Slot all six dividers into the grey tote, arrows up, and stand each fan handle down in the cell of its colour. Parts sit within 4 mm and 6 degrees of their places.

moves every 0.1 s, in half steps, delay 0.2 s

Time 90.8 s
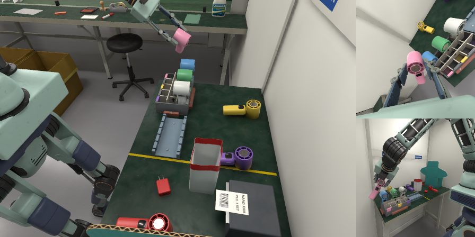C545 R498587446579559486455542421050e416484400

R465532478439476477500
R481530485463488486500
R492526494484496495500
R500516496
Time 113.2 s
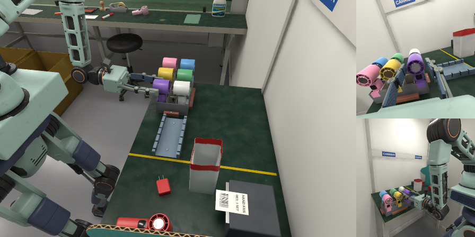C545 R480615401598509480480498402062e417520426

hold
R496490502
R490478502
R482456503
R476438505
R474424507
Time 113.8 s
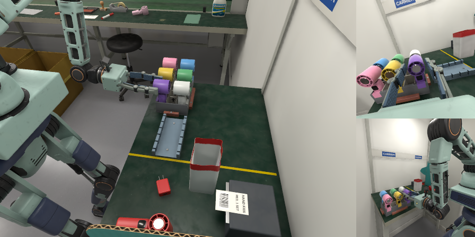C545 R479612402598509480480498402062e416518425

R474416505500500500540
R478416505500500498540
R482428503500500498540
R486448503500502498538
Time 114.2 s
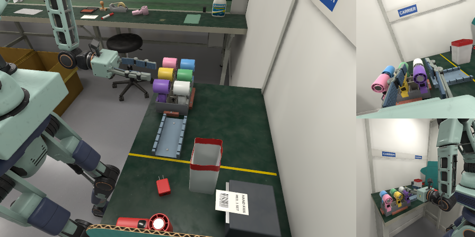C545 R473594403598510481481498402067e409497416

R490468502
R496486502
hold
hold
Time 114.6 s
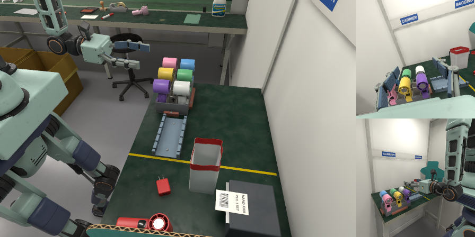C545 R471585404598510480480498402110e407490411

hold
hold
hold
hold
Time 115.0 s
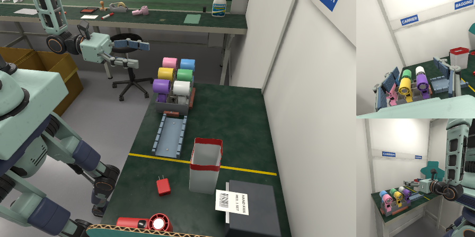C545 R471584404598509480480498402110e407490411

hold
hold
hold
hold
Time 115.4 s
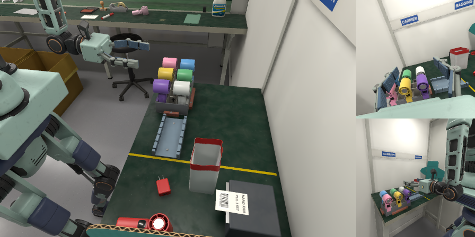C545 R471585404598509480480498402110e407490411

hold
hold
hold
hold
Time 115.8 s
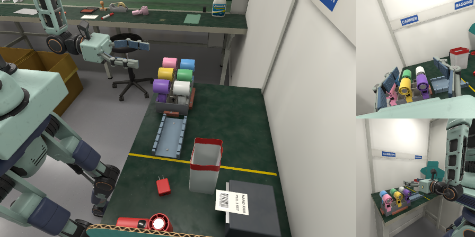C545 R471585404598509480480498402110e407490411

done
